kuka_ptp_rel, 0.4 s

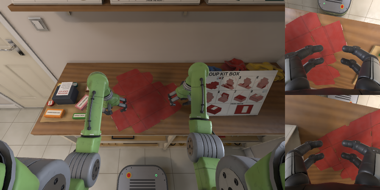R joints 6 -18 82 46 68 -148 -42, 486 -209 124, -3 14 -99, -14 98 14, 44, tips 18 -30 130, 18 30 131, -18 30 131, -18 -30 130. L joints -3 -37 89 60 64 -142 -20, 438 147 124, 2 -14 -99, -15 98 -14, 43, tips 18 30 131, 18 -30 131, -18 -30 131, -18 30 131. Torso joints 777. Base. Head 0 55. Camera 105 0 753, 57 0 -82, 0 -100 0

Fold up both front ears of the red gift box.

R: PTP_REL {A1 2.32, A2 14.66, A3 -15.93, A4 -2.30, A5 -3.31, A6 3.24, A7 -19.00}
R: GRIP(43.2)
L: PTP_REL {A1 -13.30, A2 -10.03, A3 -2.18, A4 8.55, A5 -10.86, A6 12.55, A7 16.77}
